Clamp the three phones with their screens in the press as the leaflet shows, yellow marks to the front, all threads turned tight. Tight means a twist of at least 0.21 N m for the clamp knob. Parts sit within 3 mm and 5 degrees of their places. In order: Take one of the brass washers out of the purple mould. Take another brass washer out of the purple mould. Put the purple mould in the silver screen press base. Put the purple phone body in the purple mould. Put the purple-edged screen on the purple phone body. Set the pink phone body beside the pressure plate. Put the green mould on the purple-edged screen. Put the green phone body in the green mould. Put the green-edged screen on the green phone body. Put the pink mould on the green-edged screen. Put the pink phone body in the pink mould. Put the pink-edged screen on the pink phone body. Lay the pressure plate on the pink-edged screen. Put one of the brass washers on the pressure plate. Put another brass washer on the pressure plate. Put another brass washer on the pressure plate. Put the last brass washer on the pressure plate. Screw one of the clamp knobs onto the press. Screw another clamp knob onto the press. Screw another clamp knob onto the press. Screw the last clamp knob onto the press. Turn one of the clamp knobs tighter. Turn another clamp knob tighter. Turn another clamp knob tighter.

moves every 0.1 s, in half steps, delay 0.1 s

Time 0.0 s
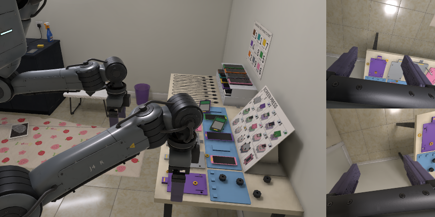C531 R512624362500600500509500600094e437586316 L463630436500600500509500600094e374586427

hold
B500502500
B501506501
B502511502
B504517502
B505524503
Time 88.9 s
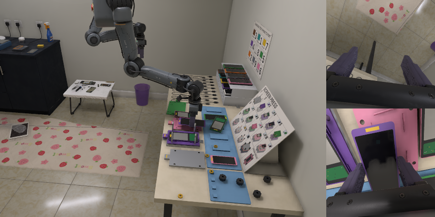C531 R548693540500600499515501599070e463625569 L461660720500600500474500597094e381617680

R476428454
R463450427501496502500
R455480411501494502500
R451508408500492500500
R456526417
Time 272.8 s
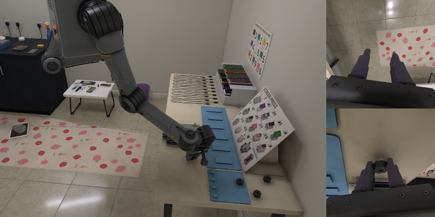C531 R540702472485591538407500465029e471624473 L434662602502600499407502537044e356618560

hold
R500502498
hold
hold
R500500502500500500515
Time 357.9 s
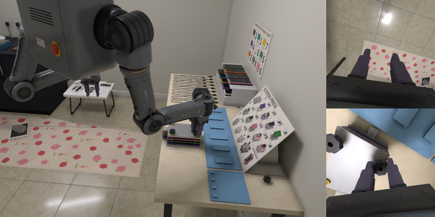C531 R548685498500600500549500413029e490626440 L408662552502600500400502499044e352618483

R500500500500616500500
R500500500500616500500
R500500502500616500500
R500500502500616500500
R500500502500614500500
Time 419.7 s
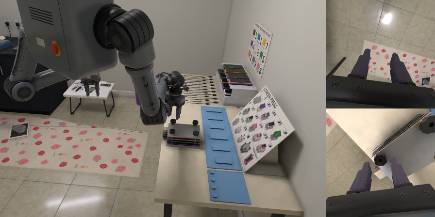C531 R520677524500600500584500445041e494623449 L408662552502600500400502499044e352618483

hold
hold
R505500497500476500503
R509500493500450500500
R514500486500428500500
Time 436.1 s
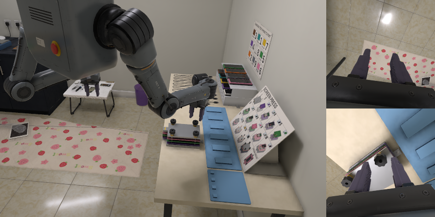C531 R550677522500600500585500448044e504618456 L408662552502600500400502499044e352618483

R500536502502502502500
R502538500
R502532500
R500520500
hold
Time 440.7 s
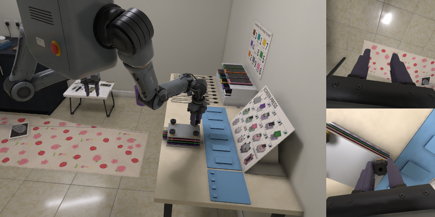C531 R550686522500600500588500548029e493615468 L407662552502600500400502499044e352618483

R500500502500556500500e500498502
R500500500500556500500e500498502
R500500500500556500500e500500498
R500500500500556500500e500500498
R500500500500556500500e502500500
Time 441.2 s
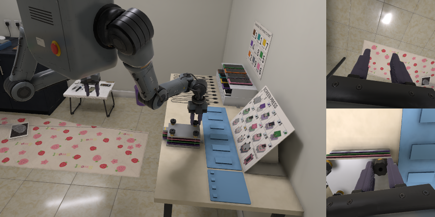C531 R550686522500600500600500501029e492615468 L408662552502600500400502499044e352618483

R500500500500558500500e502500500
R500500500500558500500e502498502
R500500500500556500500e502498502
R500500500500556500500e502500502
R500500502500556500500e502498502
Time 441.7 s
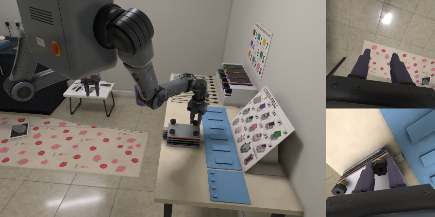C531 R550686522500600500583500445029e492615469 L408662552502600500400502499044e352618483

R500500502500556500500e502498500
R500500502500556500500e502500498
R500500500500556500500
R500500502500558500500
R500500502500554500500e497488518
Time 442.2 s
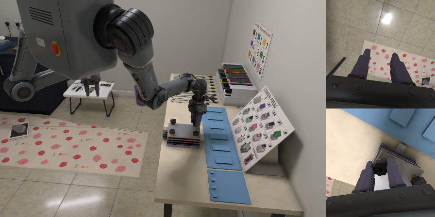C531 R550686522500600500543500410029e492614471 L408662552502600500400502499044e352618483

R500500502500532500500
hold
hold
R500500502500500502511
hold
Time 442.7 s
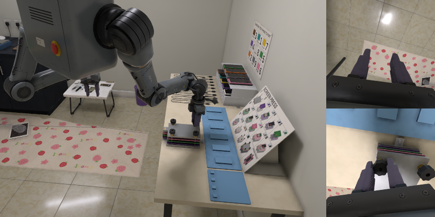C531 R550686522500600500524500403029e491613472 L408662552502600500400502499044e352618483

hold
hold
hold
hold
R500500498500492500500
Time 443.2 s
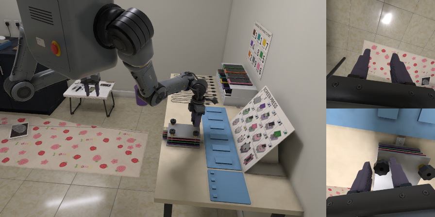C531 R550686522499600500523500403040e492613472 L408662552502600500400502499044e352618483

R500500498500450498500
R500500500500406498500
R500500500500386500500
R500500500500382500500e510524449
R500500498500382500500
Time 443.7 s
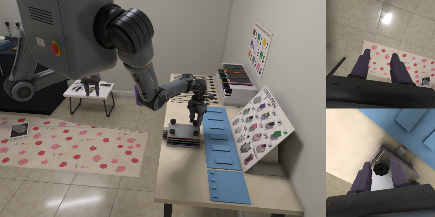C531 R550686522500600500581500441040e494618463 L408662552502600500400502499044e352618483

R498502498502382502500
R500500500502382502500
R500500500502384500500
R500500500502384500500
R500500500502384500500
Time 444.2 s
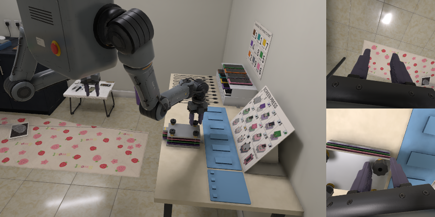C531 R550686522500600500588500548040e494621454 L408662552502600500400502499044e352618483

R502500500502384500500
R500500500500384500500
R498500500500384500500
R500500500502392500500
R500500500502432500500
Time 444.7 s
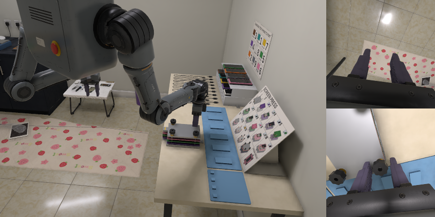C531 R550686522500600500496500600040e496622450 L408662552502600500400502499044e352618483

hold
R500500500500498500500
hold
R500500500500500500482
hold
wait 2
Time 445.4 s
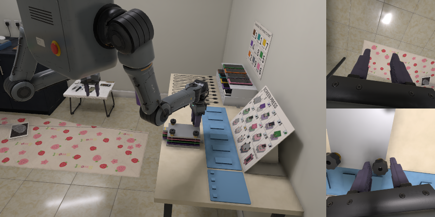C531 R550686522500600500476500597040e496622450 L408662552502600500400502499044e352618483

hold
hold
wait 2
R500500502500504500500
R500500502500526500504
R500500502500548500500
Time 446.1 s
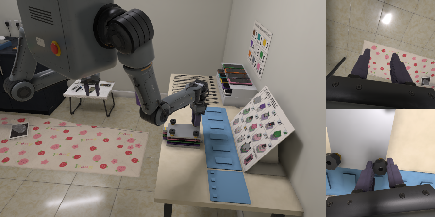C531 R550686522500600500480500598029e495622450 L408662552502600500400502499044e352618483

R500500502500558500500
R500500502500560500500
R500500502500560502500
R500500502500560502500
R500500502500560500500
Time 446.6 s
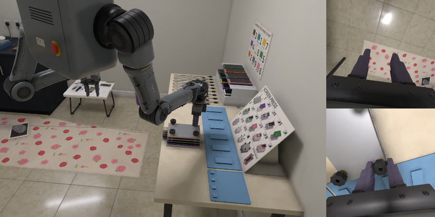C531 R550686522500600500533500594029e495622451 L408662552502600500400502499044e352618483

R500500502500560500500
R500500502500560500500
R500500502500560500500
R500500502500560500500
R500500502500560500500e501498508
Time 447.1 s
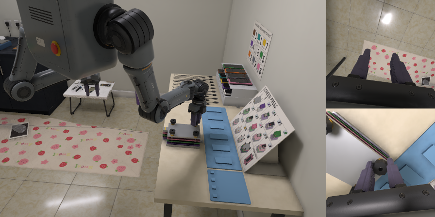C531 R550686522500600500578500562029e494621454 L408662552502600500400502499044e352618483

R500500502500560500500
R500500502500560502500
R500500502500560502500
R500500502500560500500
R500500502500560500500
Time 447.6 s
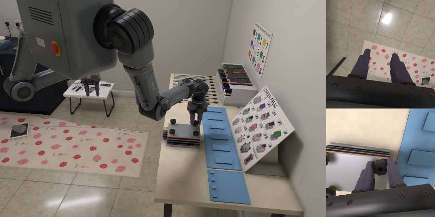C531 R550686522500600500599500511029e494620457 L408662552502600500400502499044e352618483

R500500502500560500500
R500500502500560500500
R500500502500560500500
R500500502500560500500e497492518
R502500502500560500500
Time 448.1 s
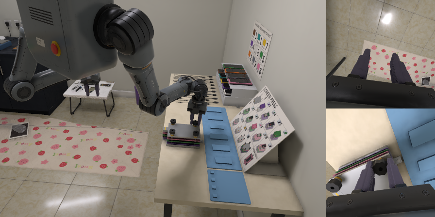C531 R550686522500600500590500456029e493618462 L408662552502600500400502499044e352618483

R502500502500560500500
R502500502500560500500
R502500502500560500500
R502500502500560500500
R502500502500560500500e494488521
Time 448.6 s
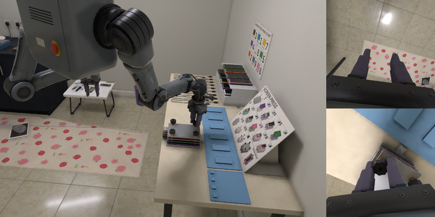C531 R550686522500600500552500415029e492614470 L407662552502600500400502499044e352618483

R502500502500556500500
R502500502500536500500
hold
hold
R502500502500500500511
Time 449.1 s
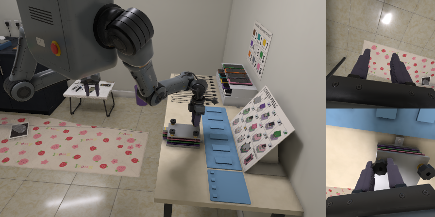C531 R550686522500600500522500402029e491613472 L408662552502600500400502499044e352618483

hold
hold
hold
hold
hold
R498500498500492500500
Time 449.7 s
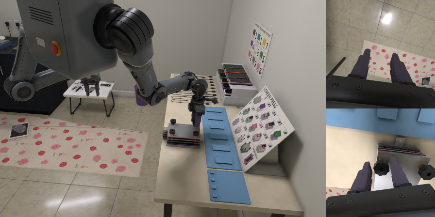C531 R550686522500600500522500402040e491613472 L408662552502600500400502499044e352618483

R500500500502456500500
R500500500502418500500
R500500498500402500500e511524457
R500500498500398500500
R500500500500398500500
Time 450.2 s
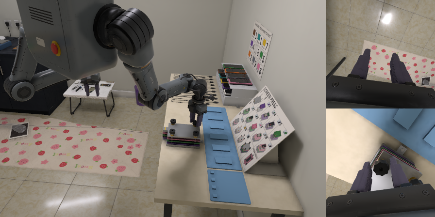C531 R550686522500600500574500433040e494617464 L408662552502600500400502499044e352618483

R500500502502396500500
R500500500502398500500
R500500498500398500500
R500500500500398500500
R500500500502398500500
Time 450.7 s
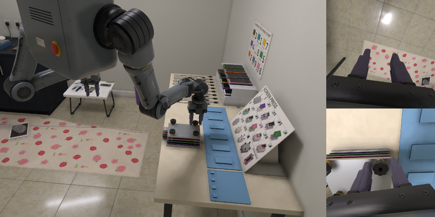C531 R550686522500600499597500526040e495621456 L408662552502600500400502499044e352618483

R500502500502398500500
R500500500502406500500
R500500500500442500500
R500500500
hold
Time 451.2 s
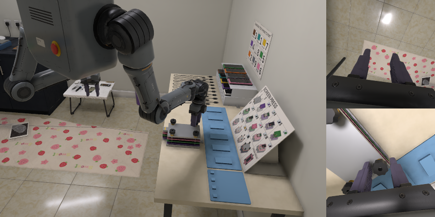C531 R550686522500600500553500585040e495622452 L408662552502600500400502499044e352618483

hold
R500500500502500500482
hold
hold
hold
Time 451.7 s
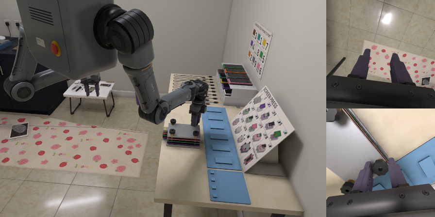C531 R550686522500600500553500585029e494622452 L408662552502600500400502499044e352618483

hold
hold
R502500502500504500500
R502500502500524500504
R502500502500546500500
R500500502500556500500
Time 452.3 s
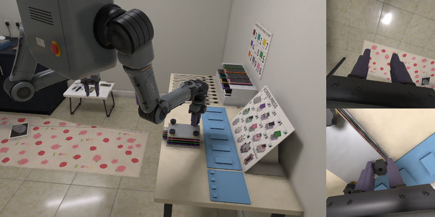C531 R550686522500600500567500574029e494622453 L407662552502600500400502499044e352618483

R500500502500556500500
R500500502500556502500
R500500502500558502500
R500500502500558502500e501496508
R500500502500558500500
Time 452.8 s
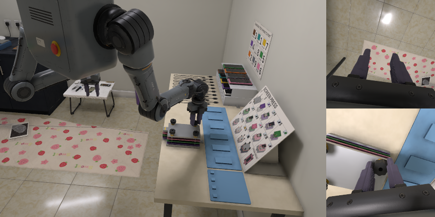C531 R550686522500600500595500530029e494621455 L408662552502600500400502499044e352618483

R500500502500558500500
R500500502500556502500
R500500502500556502500
R500500502500556500500
R500500502500556500500
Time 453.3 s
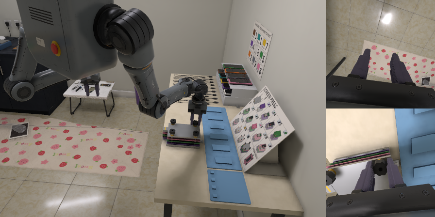C531 R550686522500600500597500477029e494619459 L408662552502600500400502499044e352618483

R500500502500556500500
R500500502500556500500
R500500502500558500500
R500500502500558500500
R500500502500556500500
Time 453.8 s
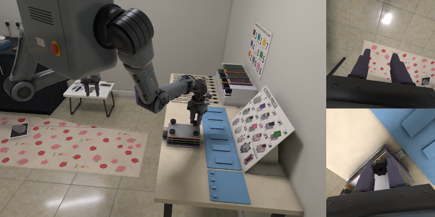C531 R550686522500600500572500430029e493616466 L408662552502600500400502499044e352618483

R500500502500556500500
R500500502500556500500e495490519
R500500502500558500500
R500500502500554500500
R500500502500534500500
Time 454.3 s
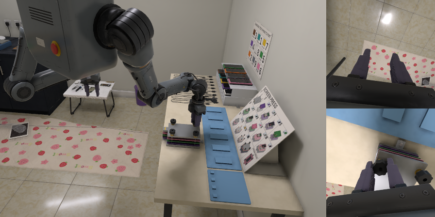C531 R550686522500600500527500404029e491613472 L408662552502600500400502499044e352618483

hold
hold
R500500502500500500511
hold
hold
hold
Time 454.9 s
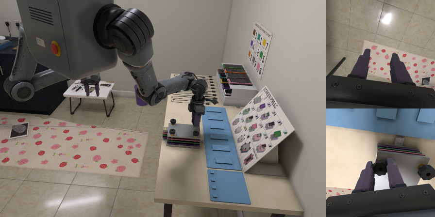C531 R550686522500600500522500403038e491613473 L408662552502600500400502499044e352618483

hold
hold
R500500498500492500500
R500500500500456500500
R502500500500418500500e512520463
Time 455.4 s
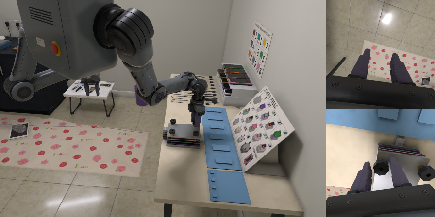C531 R550686522500600500529500404040e491613472 L408662552502600500400502499044e352618483

R502500498500402500500
R498502498500398502500
R498500500502398502500
R500500500502398500500
R500500500502398500500
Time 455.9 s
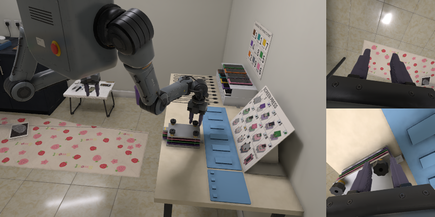C531 R550686522500600500597500477040e494619460 L408662552502600500400502499044e352618483

R500500500502398500500
R500500500502398500500
R500500500500398500500
R500500500500398500500
R500500500502406500500
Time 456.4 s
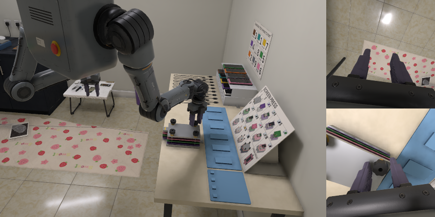C531 R550686522500600499579500561040e495621455 L408662552502600500400502499044e352618483

R500500498502442500500
hold
hold
R500500502
R500500502500500500482
hold
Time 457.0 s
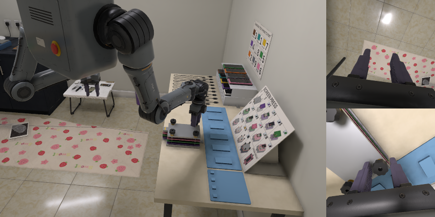C531 R550686522500600500553500585040e494622452 L408662552502600500400502499044e352618483

R500500500
hold
hold
hold
R502500500500504500500
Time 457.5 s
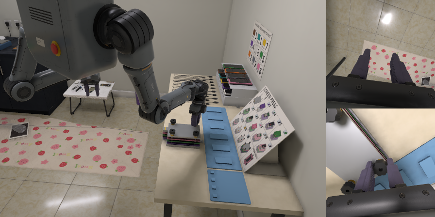C531 R550686522500600500553500585029e494622452 L408662552502600500400502499044e352618483

R502500500500524500500
R502500500500546500504
R502500500500556500500
R502500500500558500500
R502500500500558500500
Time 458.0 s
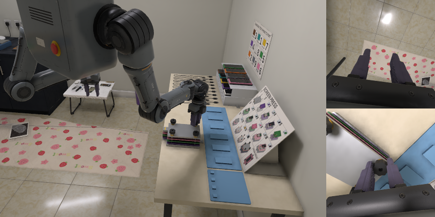C531 R550686522500600500578500563029e494621454 L407662552502600500400502499044e352618483

R502500500500556500500
R502500500500556500500e499498508
R502500500500556500500
R500500500500556500500
R500500500500554500500
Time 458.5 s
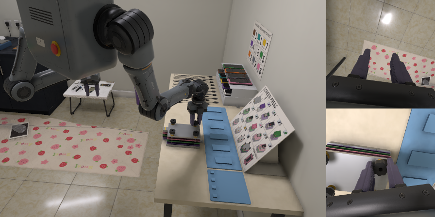C531 R550686522500600500599500514029e494620457 L407662552502600500400502499044e352618483

R500500500500542500500
R500500500500528500500
R500500500500520500500
R500500500500518500500
R500500500500518500500
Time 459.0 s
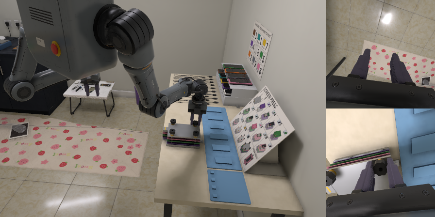C531 R550686522500600500599500483029e494619460 L408662552502600500400502499044e352618483

R500500500500522500500
R500500500500536500500
R500500500500550500500
R500500500500556500500
R500500500500554500500e497492518
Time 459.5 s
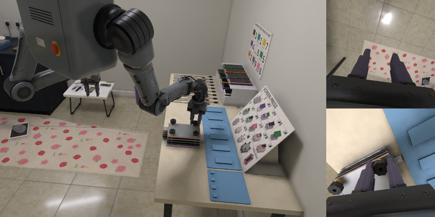C531 R550686522500600500588500452029e493617464 L408662552502600500400502499044e352618483

R500500500500540500500
R500500500500526500500
R500500500500522500500
R500500502500520500500
R500500502500520500500
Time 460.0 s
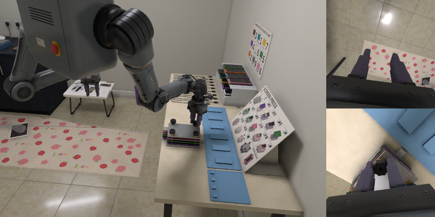C531 R550686522500600500569500427029e493616467 L408662552502600500400502499044e352618483

R500500502500522500500
R500500500500534500500
R500500500500546500500
R500500502500540500500
R500500502500528500500
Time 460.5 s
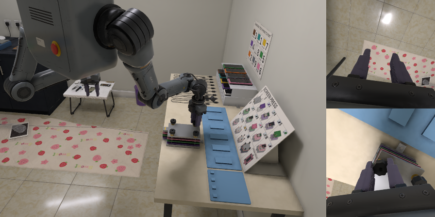C531 R550686522500600500544500410029e492614471 L408662552502600500400502499044e352618483

R500500502502522500500
R500500502502520500500
R500500502500520500500e500498502
R500500502500518500500
hold
